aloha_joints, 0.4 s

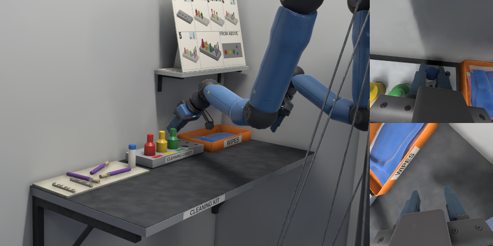R joints 13 -13 126 5 -89 23, 428 -274 97, 42 0 -91, -52 -82 -24, 50. L joints -26 18 82 -19 -60 28, 651 6 90, 69 -2 -72, -4 -100 0, 23. Torso joints 687. Base. Camera -567 1476 517, 61 -77 -21, -78 -63 5
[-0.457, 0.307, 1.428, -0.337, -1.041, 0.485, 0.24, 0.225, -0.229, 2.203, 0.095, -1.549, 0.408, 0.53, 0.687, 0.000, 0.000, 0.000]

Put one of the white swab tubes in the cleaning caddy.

[-0.456, 0.307, 1.396, -0.342, -1.010, 0.496, 0.00, 0.225, -0.229, 2.203, 0.095, -1.549, 0.407, 0.53, 0.687, 0.000, 0.000, 0.000]
